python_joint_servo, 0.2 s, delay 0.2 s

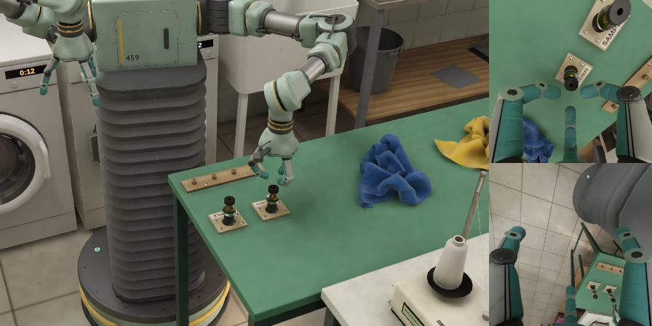R joints 143 47 -110 144 -80 91 148, 263 -193 258, 0 0 -100, 0 100 0, 142, tips 0 -82 147, 71 41 147, -71 41 147. L joints 102 45 -107 97 -112 97 -87, 518 260 104, 0 0 -100, -31 -95 0, 32, tips 0 24 133, 20 -12 132, -21 -12 132. Torso joints 371. Camera 1793 -159 1118, -78 21 -59, 23 97 4
right.servo_j([2.489, 0.822, -1.921, 2.505, -1.389, 1.593, 2.590])
right.gripper.move(0.142)
right.move_thumb(0.000, -0.082, 0.147)
right.move_index(0.071, 0.041, 0.147)
right.move_middle(-0.071, 0.041, 0.147)
left.servo_j([1.780, 0.777, -1.867, 1.691, -1.954, 1.689, -1.518])
left.gripper.move(0.032)
left.move_thumb(0.000, 0.024, 0.133)
left.move_index(0.020, -0.012, 0.132)
left.move_middle(-0.021, -0.012, 0.132)
torso.move(0.371)

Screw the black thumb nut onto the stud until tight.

right.servo_j([2.488, 0.822, -1.922, 2.503, -1.390, 1.594, 2.588])
left.servo_j([1.933, 0.836, -1.873, 1.741, -1.918, 1.819, -1.596])
left.move_index(0.021, -0.013, 0.132)
